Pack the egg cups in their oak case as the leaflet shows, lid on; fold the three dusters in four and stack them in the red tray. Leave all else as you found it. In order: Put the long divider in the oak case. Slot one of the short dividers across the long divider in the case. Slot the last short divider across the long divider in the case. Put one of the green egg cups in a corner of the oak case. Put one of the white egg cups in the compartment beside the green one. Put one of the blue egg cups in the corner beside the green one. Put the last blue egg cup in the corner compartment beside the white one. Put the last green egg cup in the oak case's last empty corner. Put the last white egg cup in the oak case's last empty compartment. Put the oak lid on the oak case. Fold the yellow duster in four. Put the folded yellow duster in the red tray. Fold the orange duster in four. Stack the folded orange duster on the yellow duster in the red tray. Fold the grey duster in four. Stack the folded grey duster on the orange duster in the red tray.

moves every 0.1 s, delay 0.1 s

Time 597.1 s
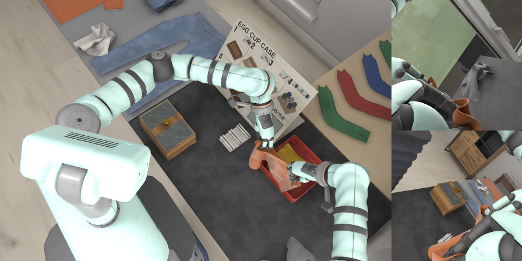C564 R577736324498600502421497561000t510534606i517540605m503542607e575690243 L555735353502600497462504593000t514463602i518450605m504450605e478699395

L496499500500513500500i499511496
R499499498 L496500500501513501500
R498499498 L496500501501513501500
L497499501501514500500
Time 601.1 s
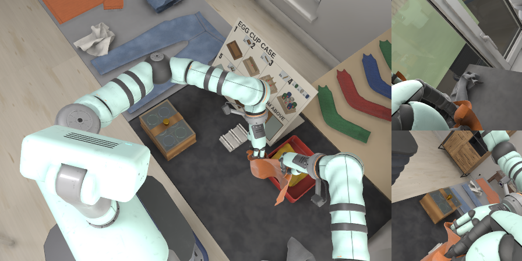C564 R568723326497600502424496565000t509535605i517540605m503543607e576683241 L549739348501600497467503594000t514463602i518450605m504451604e476701396

R494491502 L496501496500491500500
R493492502500501500500 L496501497500490500500
R493492503e500493503 L496502497500490500500
R493492503501501500500 L496503496500491501500
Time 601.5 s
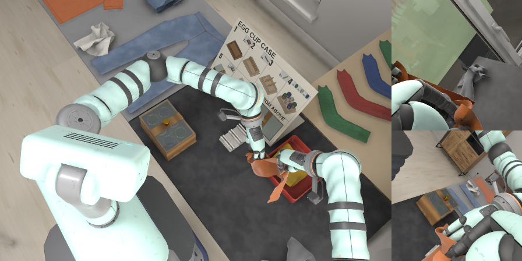C564 R566720327497600502426497567000t509535605i517540605m503543607e576682241 L549740346501600497454503589000t514463602i518450605m504451604e473701398

R493492503501502500500 L496502497500491501500
R493492503 L496501497500491500500
R494494502 L496501496500492500500
R495495502 L497501497501494500500
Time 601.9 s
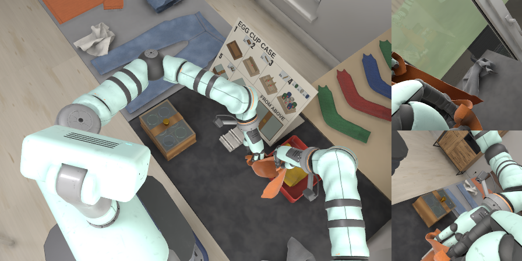C564 R563718329497600503427496568000t509535605i517540605m503543607e576679241 L548741344501600497442503581000t514463602i518450605m504451604e471701399

L498501499t500494497i499508497m500502499
R499496500 Lt499504501i500502499m500499500
L498500500t499512502i500496500m500495501
L497500501t499511502i501497500m500496501
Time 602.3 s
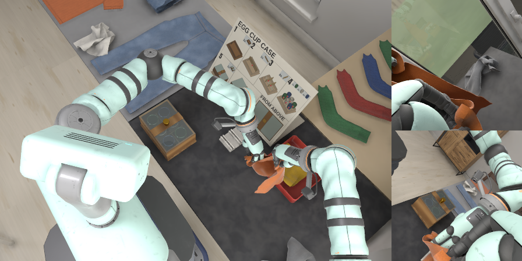C564 R563717329497600503427496568000t509534605i517540605m503543607e576679242 L547741344502600498440503580005t513467603i518449605m504449604e470701400

L496497503t499513502i500492501m500493501
L494493505t500505500i500497500m500498500
L486490508t500507500i500494500m500494500
L478489512t500501500i500499500m500499500
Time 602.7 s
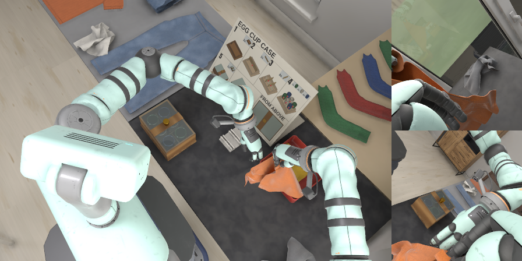C564 R563717329497600503427496568000t509534605i517540605m503543607e576679242 L545740346502600498440502580020t513477605i518444605m504444605e469701401

L471490515t500506500i500494500m500494500
L467492516t500502500i500498500m500498500
L468496513t500505500i500495500m500495500
L471498509t500502500i500499500m500498500
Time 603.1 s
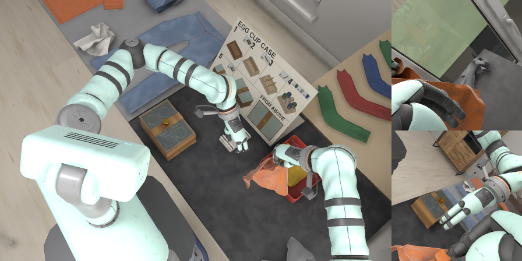C564 R562717329497600503427496568000t509534605i517540605m503543607e576679242 L533736352502600498440503580029t513482604i518439605m504440605e458698407

L479499505t500504500i500496500m500496500
L486499503
Li500498500
hold
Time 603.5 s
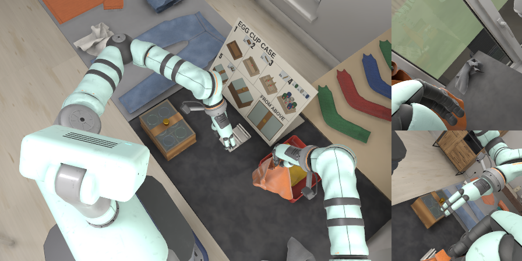C564 R562717329497600503427496568000t509534605i517540605m503543607e576679242 L525736355502600498440503580037t512485605i518435605m504436605e448697410

L499499499
hold
hold
hold
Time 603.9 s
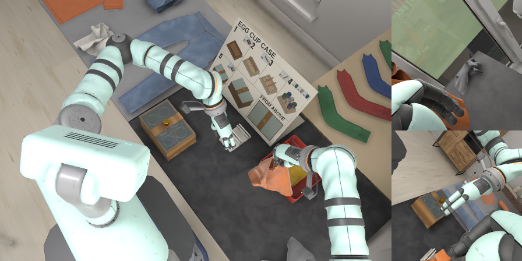C564 R563717329497600503427496568000t509534605i517540605m503543607e576679242 L525736355501600498440502580037t512486604i518435605m504435605e448697410

hold
hold
hold
hold
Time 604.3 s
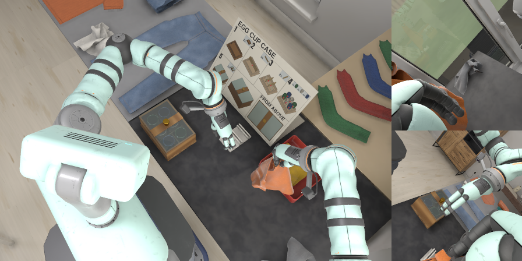C564 R563717329497600503427496568000t509534605i517540605m503543607e576679242 L525736355501600498440502580037t512486604i518435605m504435605e448697410

hold
hold
hold
hold
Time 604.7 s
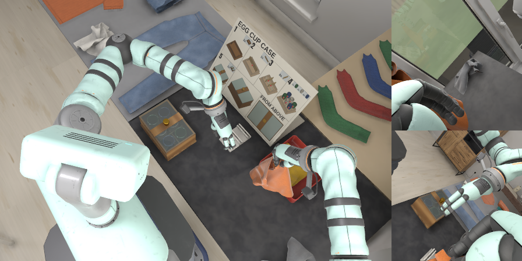C564 R562717329497600503427496568000t509534605i517540605m503543607e576679242 L525736355501600498440502580037t512486604i518435605m504435605e448697410

hold
hold
hold
hold
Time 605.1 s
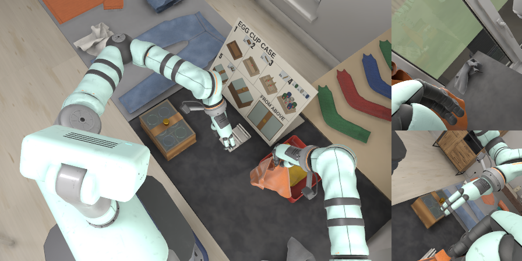C564 R563717329497600503427496568000t509534605i517540605m503543607e576679242 L525736355501600498440502580037t512486604i518435605m504435605e448697410

hold
hold
hold
hold
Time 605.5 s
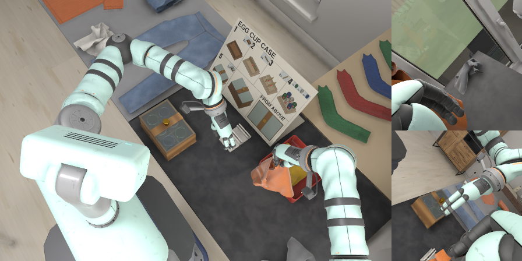C564 R562717329497600503427496568000t509534605i517540605m503543607e576679242 L525736355501600498440502580037t512486604i518435605m504435605e448697410

hold
hold
hold
hold
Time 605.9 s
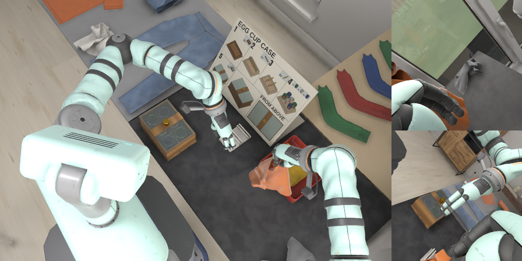C564 R563717329497600503427496568000t509534605i517540605m503543607e576679242 L525736355501600498440502580037t512486604i518435605m504435605e448697410

hold
hold
hold
hold
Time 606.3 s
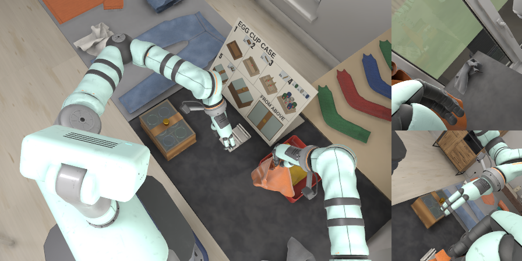C564 R563717329497600503427496568000t509534605i517540605m503543607e576679242 L525736355501600498440502580037t512486604i518435605m504435605e448697410

hold
hold
hold
hold
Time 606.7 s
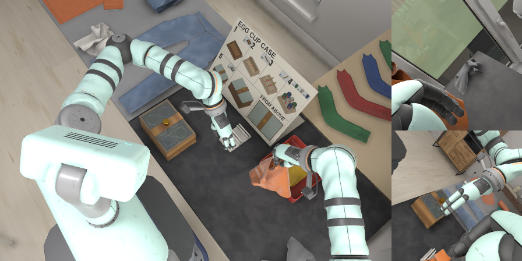C564 R563717329497600503427496568000t509534605i517540605m503543607e576679242 L525736355501600498440502580037t512486604i518435605m504435605e448697410

hold
hold
hold
hold
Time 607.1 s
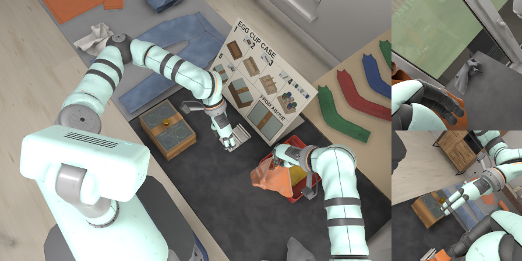C564 R563717329497600503427496568000t509534605i517540605m503543607e576679242 L525736355501600498440502580037t512486604i518435605m504435605e448697410

hold
hold
hold
hold
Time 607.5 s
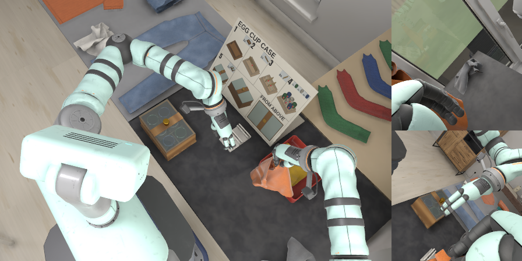C564 R563717329497600503427496568000t509534605i517540605m503543607e576679242 L525736355501600498440502580037t512486604i518435605m504435605e448697410

hold
hold
hold
hold
R499498499500502501500 L499499498501500499500
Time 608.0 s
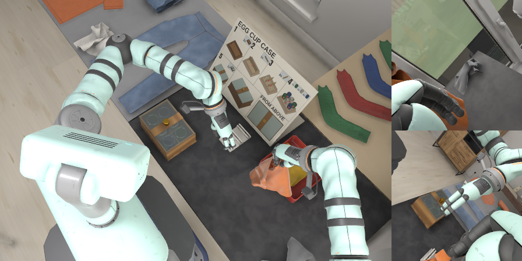C564 R563717329497600503427496568000t509534605i517540605m503543607e576679242 L525736355501600498440502580037t512486604i518435605m504435605e448697410

R499498500499504503500 L499499497502500498500
R500499500499506505500 L500500495503500496500
R501499501500507507500 L500501494503500495500
R501498501500508507500 L499501493504500495500
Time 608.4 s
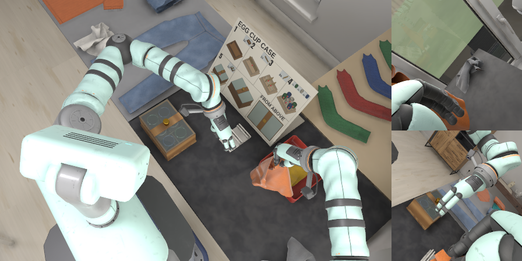C564 R563717329491600502432492573000t509534605i517540605m503543607e576679241 L525737353506600501440502580037t513486604i518435605m504435605e448697410

R500498501499508507500 L499500493504500495500
R500499500499508507500 L500500493504500495500
R500499500500507507500 L500501493504500495500
R500499501500507507500 L500501494504499495500
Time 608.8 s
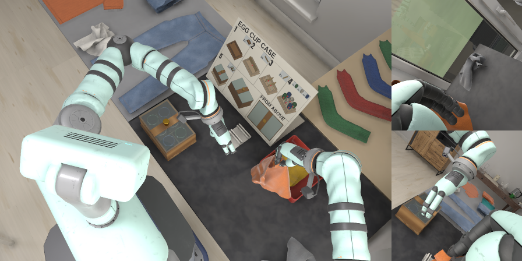C564 R563717330479598503444486581000t509534605i517540605m503543607e576681240 L526738351514599508440502580037t513486604i518435605m504435605e449699409

R500499501499508507500 L499501494504500494500
R500498501499508507500 L499501493504500494500
R500498501500508507500 L500500493504500495500
R500499501500508507500 L500500493504500495500
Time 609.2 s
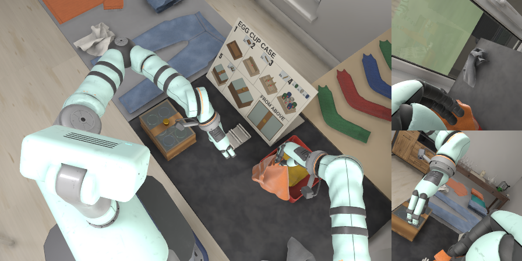C564 R563717331471595504454482587000t509534605i517540605m503543607e576682239 L526739349521597514440502580037t513486604i518435605m504435605e449700409

R501500500499507507500 L500501494504500495500
R501499500499507507500 L499501494504500495500
R500499501500508507500e499512496 L499501493504500495500
R499499501500508507500 L499501493504500495500
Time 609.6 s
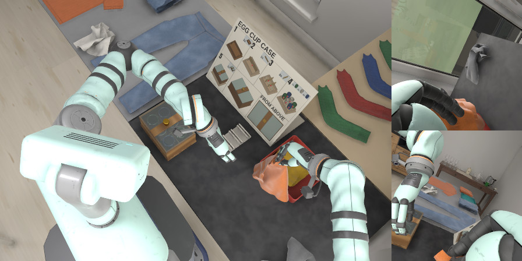C564 R563717331461592507467479592000t509534605i517540605m503543607e576684237 L527739346528594520440501580037t513486604i518435605m504435605e450702408

R500499500499507507500 L499501494504500495500
R500499501499508507500 L500501494504500495500
R500500501499508507500 L500500493503500495500
R500500501500508507500e499512496 L500501494504500495500
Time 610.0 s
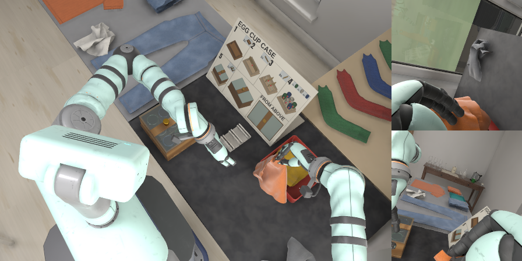C564 R563717332452587511480477595000t509534605i517540605m503543607e575687235 L527740344535590525440501580037t513486604i518435605m504435605e451706407

R500499500500508508500 L499501494504500494500i500501500m500501500
R500498500500507508500 L499501493504500494500
R499498501499507507500 L500501493504500495500
R499499501499508507500 L499501493504500495500
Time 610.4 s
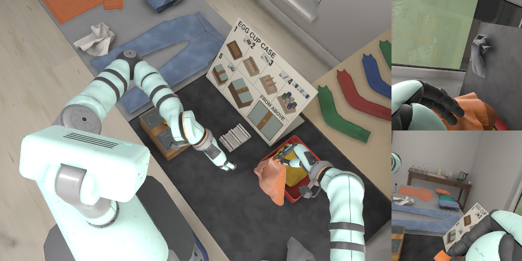C564 R564717333444581516494476597000t509534605i517540605m503543607e575690233 L528741341542585531440501580037t513486604i518436605m504436605e452710405

R500499501500508507500 L499501494504500495500
R500499501500508507500 L500501494504500495500
R500499500499508507500 L500501494504500495500
R500499500499507507500 L499501494504500495500
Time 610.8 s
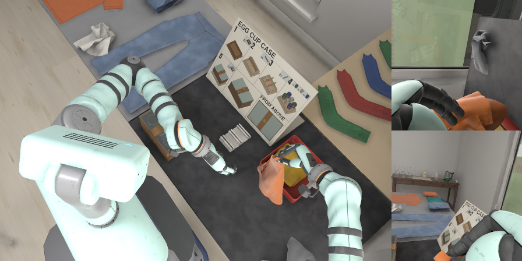C564 R564717334438575523508478597000t509534605i517540605m503542607e575691230 L529742339548580536440500580037t513486604i518436605m504436605e454714403

R499499501499507507500 L499501494504500495500t500499500
R499499501499508507500e499505497 L500501494504499495500
R499499501500508507500 L500501494504499494500
R499499500500508507500 L499501494504500494500
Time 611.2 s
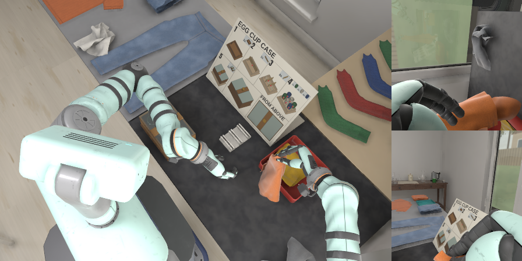C564 R564717334432567530523481595000t509534605i517540605m503542607e574693228 L529743336555573542439500579036t513485605i518436605m504436605e455720399

R499499500499507507500 L499501494504500495500
R499499501499506505500 L499501495503500496500
R500499501500504504500 L499500496502500497500
hold
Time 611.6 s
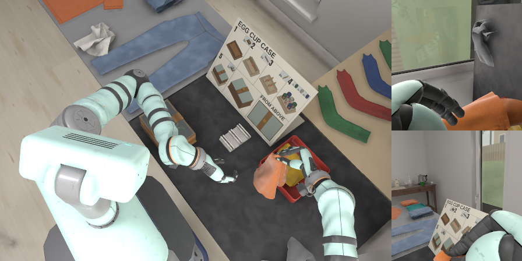C564 R564717335430562535533484593000t509534605i517540605m503542607e574692226 L529744334559568545439500579036t513485605i518436605m504436605e456723397

hold
hold
hold
hold
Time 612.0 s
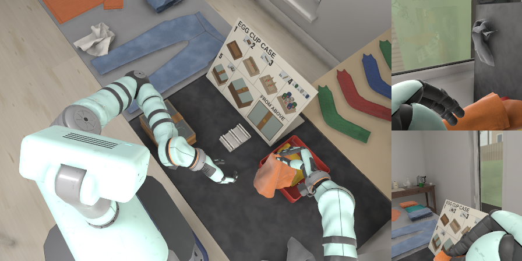C564 R564717335429561536533485593000t509534605i517540605m503542607e574693226 L529744334559567545439500579036t513485605i518436605m504436605e456724397

hold
hold
hold
hold
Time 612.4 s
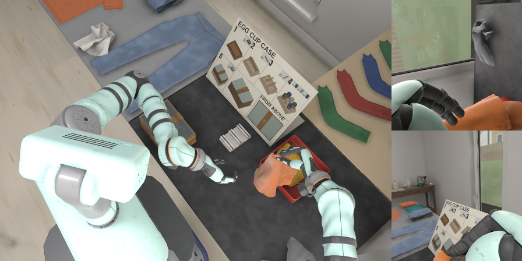C564 R564717335429561535533485593000t509534605i517540605m503542607e574693226 L529744334559567545439500579036t513485605i518436605m504436605e456724397

hold
hold
hold
hold
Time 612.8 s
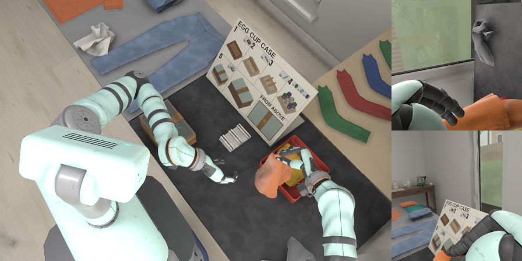C564 R564717335429561535533485593000t509534605i517540605m503542607e574693226 L529744334559567545439500579036t513485605i518436605m504436605e456724397

hold
hold
hold
hold
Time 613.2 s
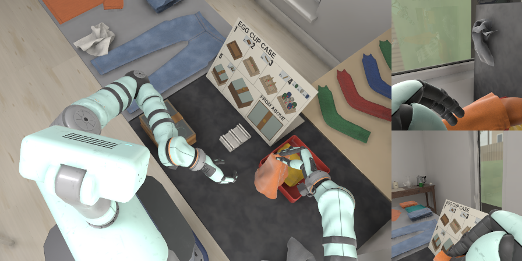C564 R564717335429561535533485593000t509534605i517540605m503542607e574693226 L529744334559567545439500579036t513485605i518436605m504436605e456724397

hold
hold
hold
hold
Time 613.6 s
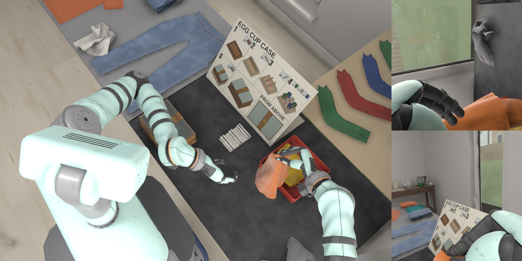C564 R564717335429561535533485593000t509534605i517540605m503542607e574693226 L529744334559567545439500579036t513485605i518436605m504436605e456724397

hold
hold
hold
hold
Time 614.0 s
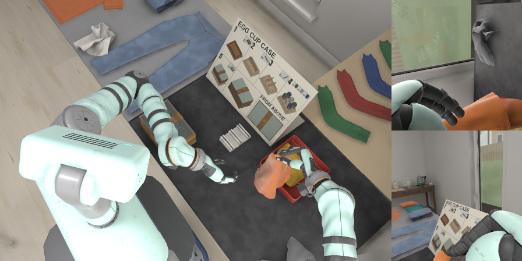C564 R564717335429561535533485593000t509534605i517540605m503542607e574693226 L529744334559567545439500579036t513485605i518436605m504436605e456724397

hold
hold
hold
hold
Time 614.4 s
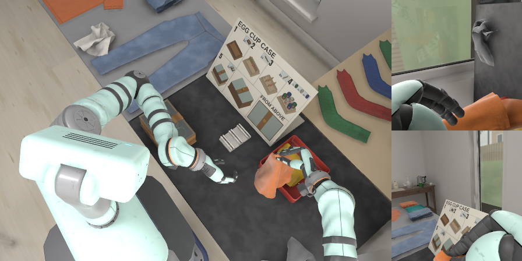C564 R564717335429561535533485593000t509534605i517540605m503542607e574693226 L529744334559567545439500579036t513485605i518436605m504436605e456724397

hold
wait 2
R498498500500499498500
R498498499500496497500
R499498499500494496500
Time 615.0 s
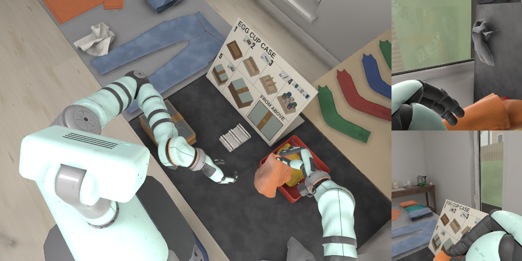C564 R564717335430562535533484593000t509534605i517540605m503542607e574693226 L529744334559567545439500579036t513485605i518436605m504436605e456724397

R499498500500492495500
R498498500500491495500
R499498500500492495500
R499498500500492494500e501506511
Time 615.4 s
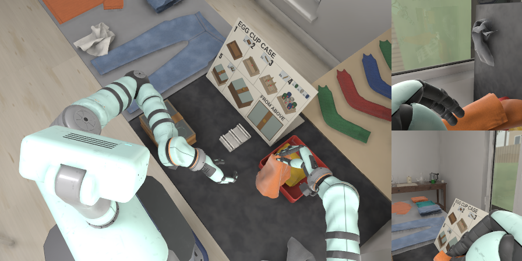C564 R564717334430567527520482596000t509534605i517540605m503542607e574694229 L529744334559567545439500579036t513485605i518436605m504436605e456724397

R498498500500491494500
R499498499500492495500
R498498500500492494500
R498498500500492494500
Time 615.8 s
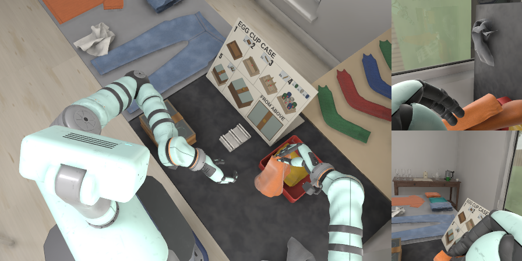C564 R564717334433572519507481598000t509534605i517540605m503542607e574695233 L529744334559567545439500579036t513485605i518436605m504436605e456724397

R498498500500491495500
R498498500500491495500
R499498499500492494500
R499499499500492494500
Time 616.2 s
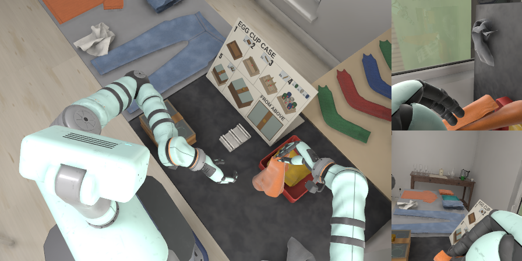C564 R564717334438578509490481598000t509534605i517540605m503543607e575694238 L529744334559567545439500579036t513485605i518436605m504436605e456724397

R498498499500491494500
R498498499499491494500
R498498500500492494500
R498498500500492495500
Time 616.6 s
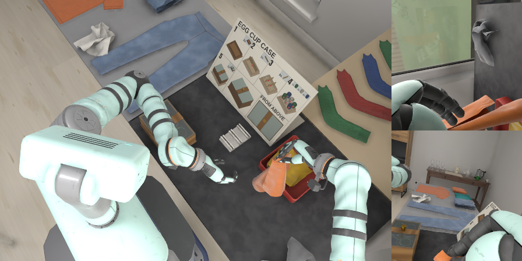C564 R564717333444583502478482596000t509535605i517540605m503543607e575693241 L529744334559567545439500579036t513485605i518436605m504436605e456724397

R499498499500492495500
R498498499500491494500
R498498500500491494500
R498498500500492494500
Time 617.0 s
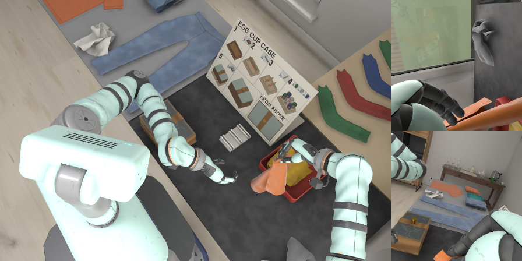C564 R564717333452588495462485591000t509535605i517540605m503543607e575691246 L529744334559567545439500579036t513485605i518436605m504436605e456724397

R498498499500492494500
R498498499500491495500
R498499499500492495500
R498499499500494496500
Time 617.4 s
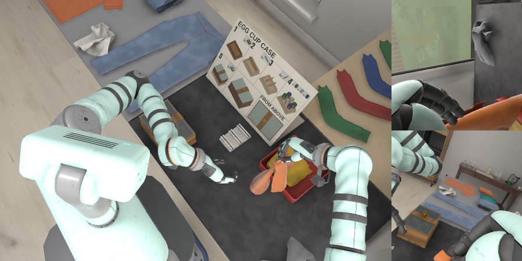C564 R564717333459591490451488586000t509535605i517540605m503543607e575690249 L529744334559567545439500579036t513485605i518436605m504436605e456724397

R498498499500495497500
hold
hold
hold
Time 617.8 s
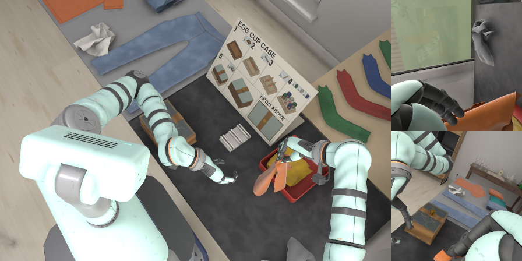C564 R564717332464592487445490583000t509535605i517540605m503543607e575689251 L529744334559567545439500579036t513485605i518436605m504436605e456724397

hold
hold
hold
hold
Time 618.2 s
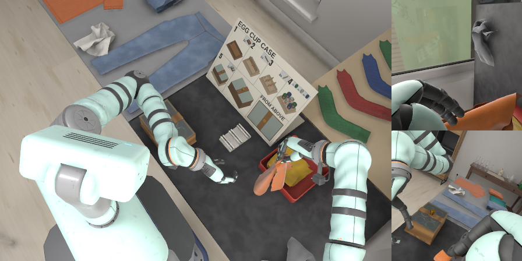C564 R564717332464592487445490583000t509535605i517540605m503543607e575689251 L529744334559567545439500579036t513485605i518436605m504436605e456724397

hold
hold
hold
hold
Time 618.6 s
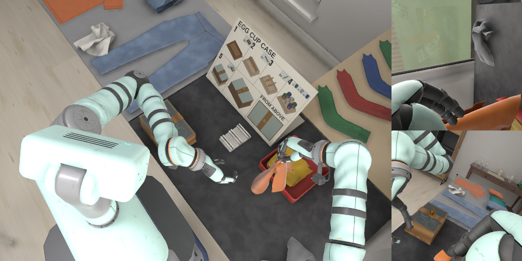C564 R564717332464592487445490583000t509535605i517540605m503543607e575689251 L529744334559567545439500579036t513485605i518436605m504436605e456724397

hold
hold
L503500496
L506500493500501500500
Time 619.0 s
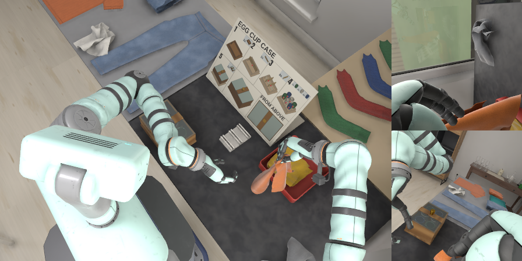C564 R564717332464592487445490583000t509535605i517540605m503543607e575689251 L529744334559567545439500579036t513485605i518436605m504436605e456724397

L510501489
L512502487501501499500
L513502486501502499500
L513501486t500501500m500499500
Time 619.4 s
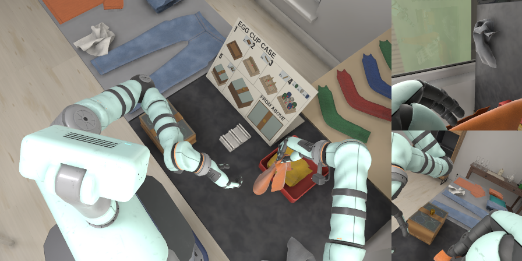C564 R564717332464592487445490583000t509535605i517540605m503543607e575689251 L534745330560567545440500580036t513485605i518436605m504436605e461726393

L513501486500501499500
L513502486500502499500e515499490
L513502486501502499500e515498490
L513502486i500499500e514500489
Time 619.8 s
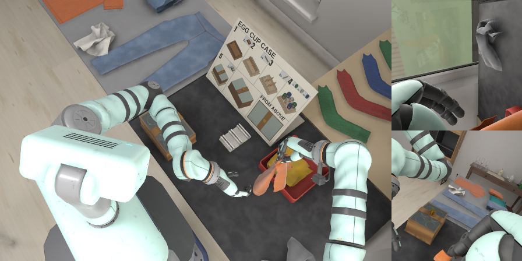C564 R564717332464592487445490583000t509535605i517540605m503543607e575689251 L541746323562566544442500582037t513486604i518436605m504435605e469726387

L513502488500501499500
R499499500 L514503490500502499500
L514505493
L515507497
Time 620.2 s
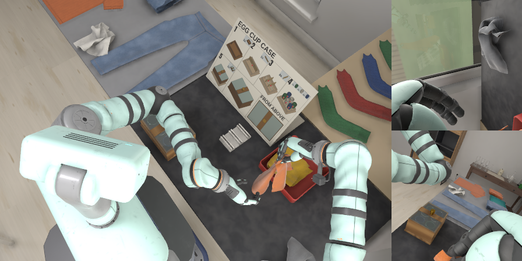C564 R564717332464592487445490583000t509535605i517540605m503543607e575689251 L548748318563565543444500583038t513486604i518435605m504435605e474727383

L515508499
L515508500
L516508501
L516508501
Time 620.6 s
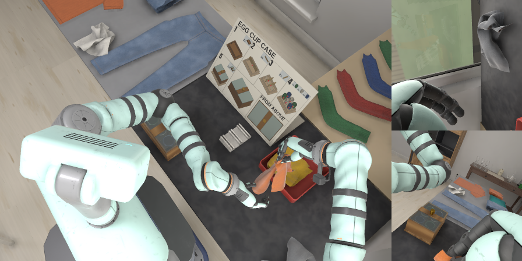C564 R564717332464592487445490583000t509535605i517540605m503543607e575689251 L556753318563565543444500583038t513486605i518435605m504435605e477726380

L515509502
L514509504
L513510505
L512510506
